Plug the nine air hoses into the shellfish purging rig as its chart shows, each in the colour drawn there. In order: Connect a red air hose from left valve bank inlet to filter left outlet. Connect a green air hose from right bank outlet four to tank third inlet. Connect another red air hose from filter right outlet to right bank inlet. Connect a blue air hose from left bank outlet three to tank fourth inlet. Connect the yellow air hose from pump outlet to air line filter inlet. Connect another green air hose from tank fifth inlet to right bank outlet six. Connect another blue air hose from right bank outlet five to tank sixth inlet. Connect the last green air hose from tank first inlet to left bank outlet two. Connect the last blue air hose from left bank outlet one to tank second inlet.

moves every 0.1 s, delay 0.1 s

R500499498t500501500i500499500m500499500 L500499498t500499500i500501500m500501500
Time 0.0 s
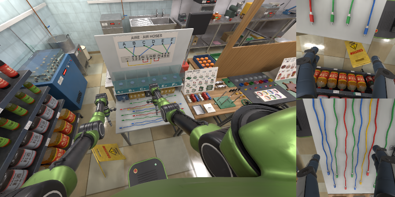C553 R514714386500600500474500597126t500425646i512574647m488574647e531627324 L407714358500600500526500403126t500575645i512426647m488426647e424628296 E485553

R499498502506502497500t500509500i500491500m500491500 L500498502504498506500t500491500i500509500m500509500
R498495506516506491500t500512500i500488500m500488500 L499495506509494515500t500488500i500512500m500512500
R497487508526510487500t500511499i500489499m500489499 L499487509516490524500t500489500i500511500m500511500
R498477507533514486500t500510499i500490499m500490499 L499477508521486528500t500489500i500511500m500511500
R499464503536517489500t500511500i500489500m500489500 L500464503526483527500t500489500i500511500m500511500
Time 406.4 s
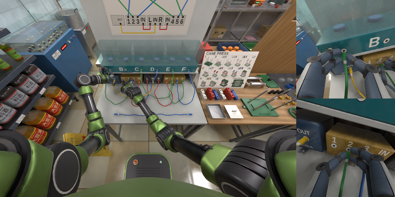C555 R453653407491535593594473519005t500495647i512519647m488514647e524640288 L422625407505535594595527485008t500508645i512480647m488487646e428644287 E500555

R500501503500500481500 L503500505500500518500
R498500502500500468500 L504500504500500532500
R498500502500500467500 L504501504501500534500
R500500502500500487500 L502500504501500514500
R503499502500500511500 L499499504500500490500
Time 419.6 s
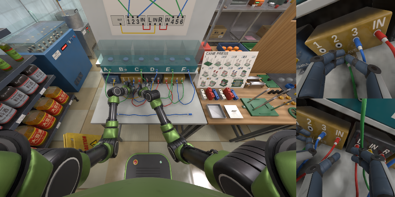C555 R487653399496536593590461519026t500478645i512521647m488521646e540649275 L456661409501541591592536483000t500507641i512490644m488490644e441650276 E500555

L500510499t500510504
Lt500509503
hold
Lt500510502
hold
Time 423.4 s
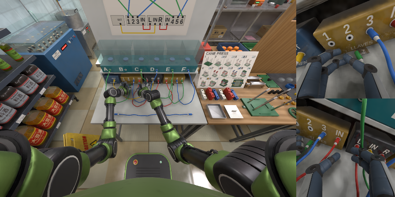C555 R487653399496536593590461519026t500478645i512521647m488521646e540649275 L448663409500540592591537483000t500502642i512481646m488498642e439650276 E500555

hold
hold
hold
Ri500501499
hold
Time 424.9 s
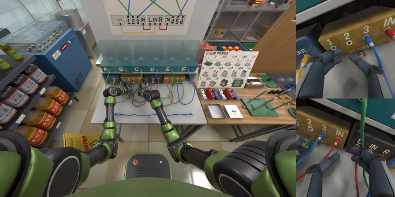C555 R487653399496536593590461519026t500478645i512521647m488521646e540649275 L450658407500541591591537484017t500518646i512484646m488484647e440650275 E500555

L515499495
L514500495500498500500
L513502495
L512506496
L508510497
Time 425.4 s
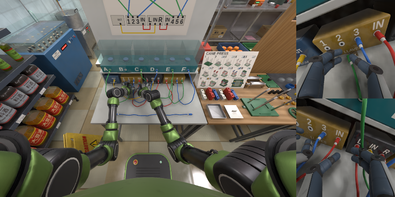C555 R487653399496536593590461519026t500478645i512521647m488521646e540649275 L455658405498541591592537486017t500517646i512484646m488484647e441651273 E500555

L505514498
L502515498
Ri500499500 L501515498t500502500
hold
L501506498500500501500t500503500
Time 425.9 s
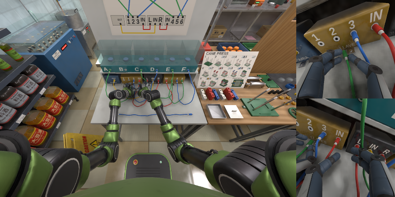C555 R487653399496536593590461519026t500478645i512521647m488521646e540649275 L456663405498540591592537486015t500515645i512484646m488484647e442651272 E500555

Lt500504501
Ri500501500 Lt500505501
Lt500506501
hold
Lt500507502
Lt500502501i500497500m500508500
Lt500491500m500517494
Lt500482496
Lt500481494m500515492
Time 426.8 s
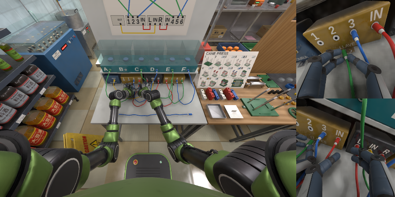C555 R487653399496536593590461519026t500478645i512521647m488521646e540649275 L456663405498540591592537486007t500510644i512481646m488490646e442651272 E500555

Lt500482492m500518490
Lt500481490
Ri500501500 Lt500481488m500520490
Lt500482487
Lt500483486
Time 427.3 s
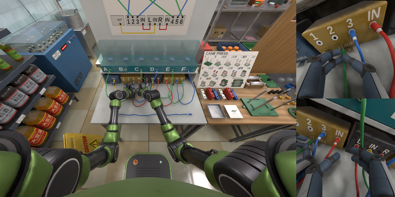C555 R486653399496536593590461519026t500478645i512521647m488521646e540649275 L457664405498540592592537486000t500500642i512481646m488487646e442651271 E500555

Lt500485487
hold
Lt500509506
hold
hold
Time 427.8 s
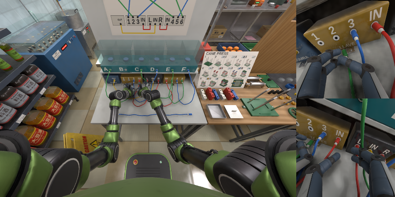C555 R487653399496536593590461519026t500478645i512521647m488521646e540649275 L457663405497540592592538486000t500492635i512481646m488493644e442651271 E500555

Lm500512494
hold
hold
L500502499
L498499498
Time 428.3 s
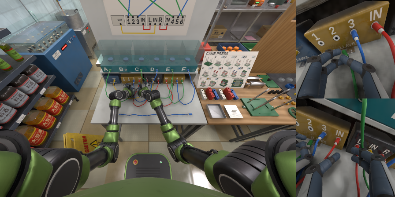C555 R487653399496536593590461519026t500478645i512521647m488521646e540649275 L456663405497540592592538486000t500495637i512481646m488494644e442651271 E500555

L495498497
L490498495
L486499493
L484499492t500504503
L484500492
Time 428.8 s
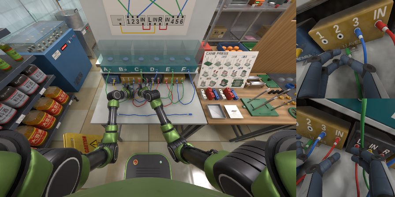C555 R486653399496536593590461519026t500478645i512521647m488521646e540649275 L453663403497541591592537486000t500496638i512481646m488498643e441651270 E500555

L486500493
L489500495
hold
hold
hold
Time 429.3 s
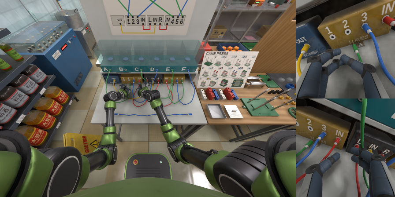C555 R487653399496536593590461519026t500478645i512521647m488521646e540649275 L448663401498540591592537486000t500497638i512481646m488498643e440652268 E500555

hold
Ri500500501
hold
L500499499t500521507i500503500m500486504
L500496499
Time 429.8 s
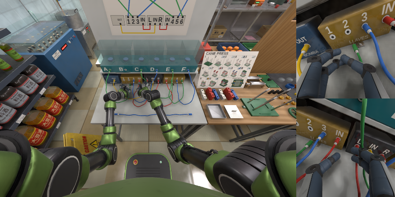C555 R487653399496536593590461519026t500478645i512521647m488521646e540649275 L448663401497540591592537486000t500497638i512481646m488498643e440652268 E500555

L500491500
L501487500
Ri500500499 L502486500
L505487501
L508490502500499500500
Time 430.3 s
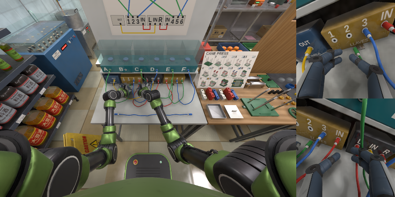C555 R487653399496536593590461519026t500478645i512521647m488521646e540649275 L448659401497541591592537486016t500517645i512484646m488484647e440652269 E500555

L511494504
L513497505500498500500
L513499506
L513500506501498500500
L512503505
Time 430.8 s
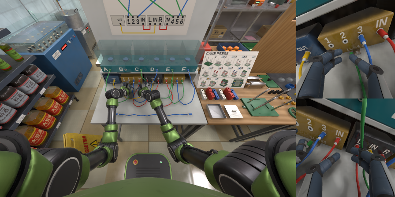C555 R487653399496536593590461519026t500478645i512521646m488521646e540649275 L453658403496541591592537488017t500517645i512484646m488484647e441651271 E500555

L510506504
L507509502500499500500
L504512501
L502513500
L500512499
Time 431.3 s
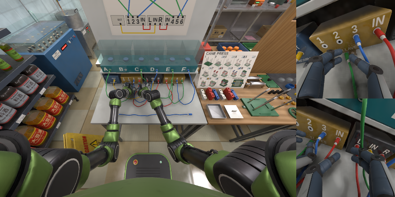C555 R487653399496536593590461519026t500478645i512521646m488521646e540649275 L456661405494540591592537490016t500517645i512484646m488484647e442651272 E500555

L497508499t500502501
Ri500501500 L494505498
L490502498t500503501
L487501498
Ri500501501 L486501498
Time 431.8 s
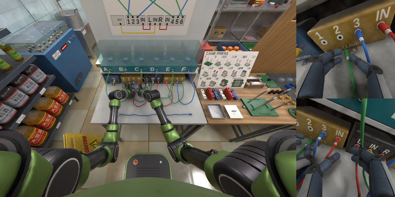C555 R487653399496536593590461519026t500478645i512521646m488521646e540649275 L454663405494540591592537490016t500517646i512484646m488484647e442651271 E500555

L485501498
L485501498
L486501498
L490501499
hold
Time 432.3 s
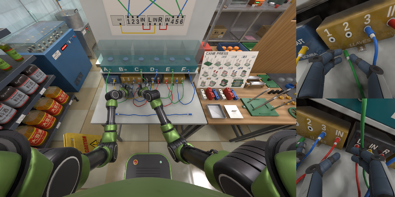C555 R486653399496536593590461519026t500478645i512522647m488521646e540649275 L448663405494540591592537489018t500518646i512484646m488484647e440651271 E500555

hold
hold
hold
Ri500499499
Lt500500499
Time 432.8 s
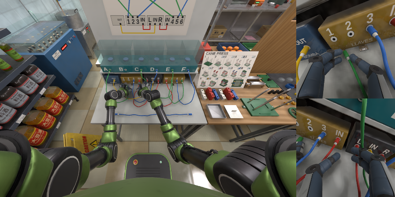C555 R486653399496536593590461519026t500478645i512522647m488521646e540649275 L447663405494540591592537489018t500518646i512484646m488484647e440651271 E500555

L500501500
L501500502
Ri500501500 L503498504500499500500t500500501
L503498505500496500500
L503498505500493500500
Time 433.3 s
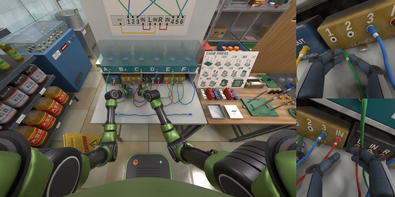C555 R487653399496536593590461519026t500478645i512520646m488521646e540649275 L448663406494540591592537490017t500517645i512484646m488484647e440651272 E500555

L502499504500488501500
L502499503500485500500
L502499503500485500500
Ri500501501 L501500502500487500500
L501503501500491500500
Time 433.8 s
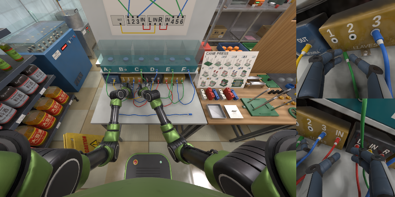C555 R487653399496536593590461519026t500478645i512521646m488521646e540649275 L448663407478541589593537506017t500518646i512484646m488484647e442651272 E500555

L501505500
hold
hold
Lt500502500
hold
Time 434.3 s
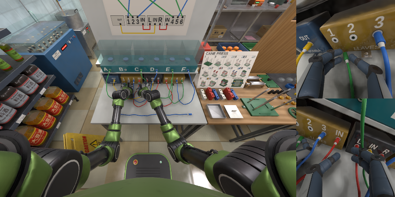C555 R486653399496536593590461519026t500478645i512522647m488521646e540649275 L448663408472540587592537512015t500516645i512484646m488484647e443651273 E500555

Lt500503501
hold
Lt500504501
Ri500499499 L499503499t500504501
L499500500
L499499501
L499501501t500504502
L499503502500500501500
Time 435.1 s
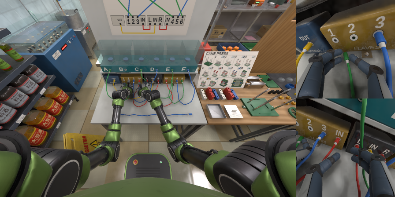C555 R486653399496536593590461519025t500478645i512520646m488521646e540649275 L448663408473540587592537512016t500517645i512484646m488484647e443651273 E500555

Ri500501501
L499504500
Ri500501501
Lt500504501
Ri500501500
Lt500501500i500497500m500513496
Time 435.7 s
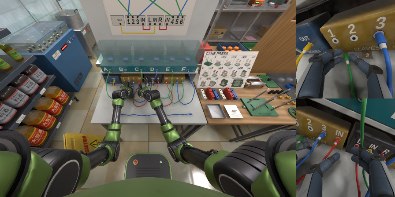C555 R486653399496536593590461519026t500478645i512521647m488521646e540649275 L448663409472540587592537512016t500517645i512484646m488484647e443651273 E500555

Lt500486497m500517493
Lt500480494m500514494
Lm500514493
Lm500518490
L500502499t500489495m500521489
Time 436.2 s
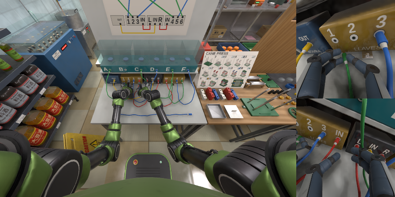C555 R486653399496536593590461519026t500478645i512521647m488521646e540649275 L448664409472540587592537512008t500510645i512481646m488489645e443651273 E500555

hold
Lt500489496
hold
hold
Ri500500499 L500495496
L500488492
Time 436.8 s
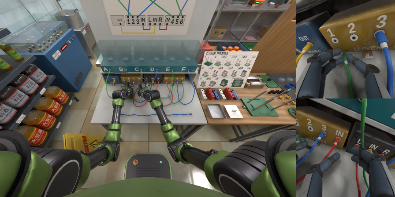C555 R486653399496536593590461519026t500478645i512521647m488521646e540649275 L448664409472540587592537512008t500510645i512481646m488489645e443651273 E500555

L500479489500501500500
Ri500500501 L501473486500502500500
L501465482500505500500
L502460480500507500500
L501462482500507500500
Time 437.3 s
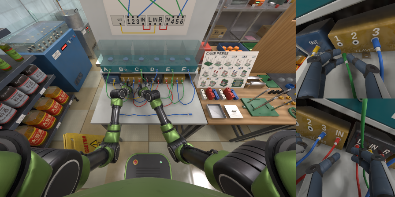C555 R487653399496536593590461519026t500478645i512521647m488521646e540649274 L448656404474541588592537510008t500510645i512481646m488490644e443651271 E500555

L501471485500505500500
L501483491500503500500
hold
hold
hold
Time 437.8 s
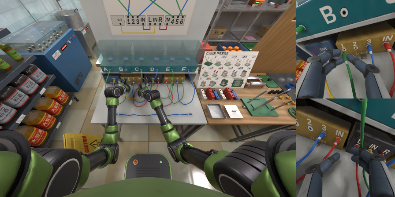C555 R487653399496536593590461519026t500478645i512521647m488521646e540649275 L449645399481541589593537503008t500510645i512481646m488490644e442652270 E500555

L500499499
Ri500501500
hold
L499499499
hold
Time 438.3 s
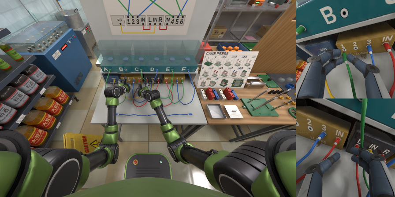C555 R487653399496536593590461519026t500478645i512521647m488521646e540649275 L448645399481540589593537503008t500510645i512481646m488490644e442652270 E500555

hold
hold
hold
hold
hold
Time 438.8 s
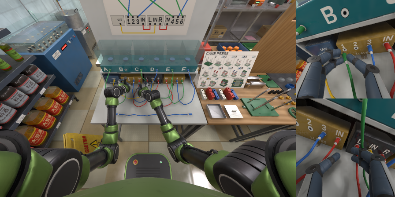C555 R487653399496536593590461519026t500478645i512521647m488521646e540649275 L448644399481540589593537503008t500510645i512481646m488490644e442652270 E500555

L502500492500503500500
L504501483501507500500
L508505476501513501500
Ri500500499 L511509476501517501500
L513516493501520501500
L512520513501519501500
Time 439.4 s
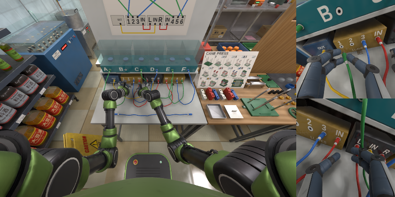C555 R487653399496536593590461519026t500478645i512521647m488521646e540649275 L450646393491540591592538492008t500510645i512481646m488490644e441653264 E500555

L509519527501513501500
L505513531
Ri500501501 L502506528
L501501522
L501499514
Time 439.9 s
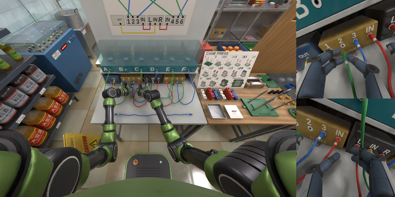C555 R487653399496536593590461519026t500478645i512521646m488521646e540649274 L454653401507539592589539477008t500510645i512481646m488490644e440651272 E500555

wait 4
Ri500499500
hold
hold
L500499500500501498500
L500499501500502496500
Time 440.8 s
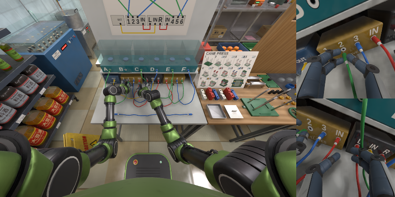C555 R487653399496536593590461519026t500478645i512520647m488521646e540649274 L454653405507539592589539477008t500510645i512481646m488490644e440650276 E500555

L499499503499503493500
L499499504499503492500
Ri500501500 L499498504499502492500
L499499503499502493500
L500499503500501490500
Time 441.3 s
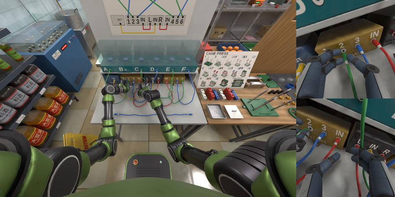C555 R487653399496536593590461519026t500478645i512521646m488521646e540649274 L454653407514539591592530474008t500510645i512481646m488490644e439649278 E500555

L500499505500501490500
L501499505502500502500
L502499505504500519500
L503500504504500532500
Ri500501501 L503500504504500533500
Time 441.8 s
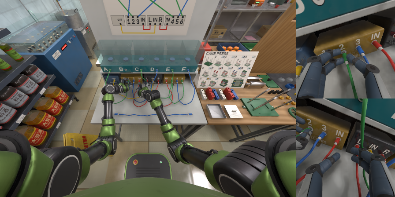C555 R487653399496536593590461519026t500478645i512521646m488521646e540649275 L454653409513537592590534473008t500511645i512481646m488490644e439649279 E500555

L501499504503500514500
L499499504503500490500
L496499504502500471500
L495499504501499468500
L498499504500499487500
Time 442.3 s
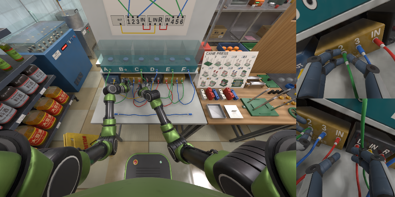C555 R487653399496536593590461519026t500478645i512522647m488521646e540649275 L454653410513534593590535474008t500511646i512481646m488491644e439649279 E500555

L501499503500500511500
Ri500500499 L504499503501500528500
Ri500499499 L504499503501500531500
L502499503501500513500
L499499503500500493500
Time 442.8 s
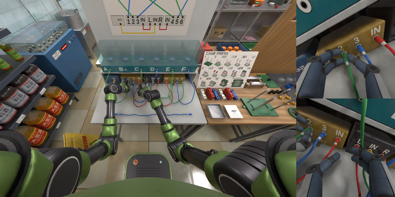C555 R487653399496536593590461519026t500478645i512521646m488521646e540649275 L454653410507536593583550475008t500511646i512481646m488491643e440649280 E500555

L498499502500500485500
L498499500
L500499500
Ri500501500
hold
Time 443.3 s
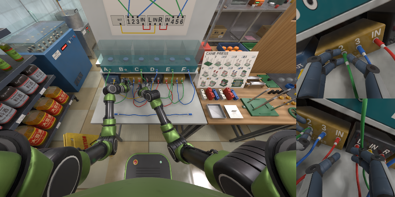C555 R487653399496536593590461519026t500478645i512521646m488521646e540649275 L454653409511535593588540474008t500511646i512481646m488491643e439649279 E500555

hold
L500499500t500494498m500510496
L500499499t500499500m500501500
Lt500501500i500498500m500499500
L500499499501499500500t500502500m500498500
L500500498502499500500i500501500
Ri500500501 L501501497504498500500i500503500
L501502494508496500500t500500499i500505500
L501503492510494499500
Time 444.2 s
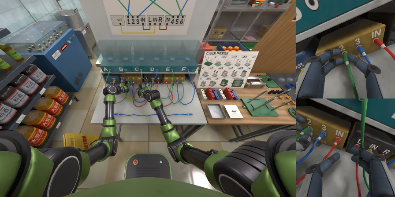C555 R487653399496536593590461519026t500478645i512521646m488521646e540649274 L454653409510533594588540476012t500514646i512481646m488489644e440649277 E500555

L501503491512493499500i500502500
L501502491512494499500
L501502493511495500500
L501501495508496500500
L501501497t500501500m500501500
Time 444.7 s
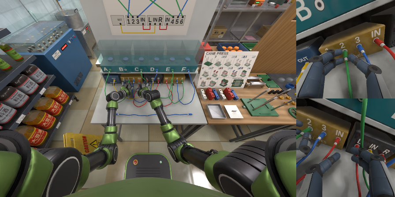C555 R487653399496536593590461519026t500478645i512521647m488521646e540649275 L454654406502518598590542490011t500514645i512484646m488489644e441652268 E500555

Ri500500499 Lt500504500m500498501
Lm500497502
Lt500502500m500496502
Ri500501500
Lm500498501
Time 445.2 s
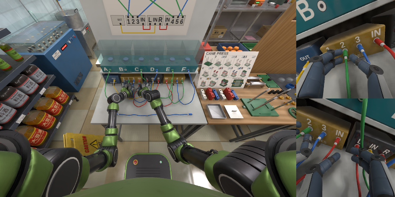C555 R487653399496536593590461519026t500478645i512521646m488521646e540649275 L454654406500514599590542494016t500518645i512484646m488485646e441652266 E500555

hold
hold
Lm500499500
Li500499500
hold
Ri500501501 L501499500
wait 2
L501499499
hold
Lt500493500i500497500m500510499
Lt500487498m500515495
hold
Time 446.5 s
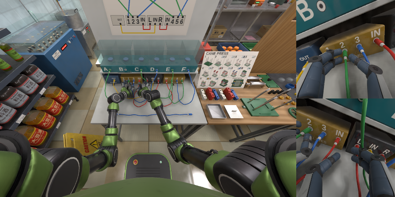C555 R487653399496536593590461519026t500478645i512521647m488521646e540649275 L454654406500514599590542494012t500514645i512482646m488488646e441652266 E500555

Lt500492498m500510495
Lt500488496m500516492
Lm500520489
Ri500500499
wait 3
L501496501494499499500
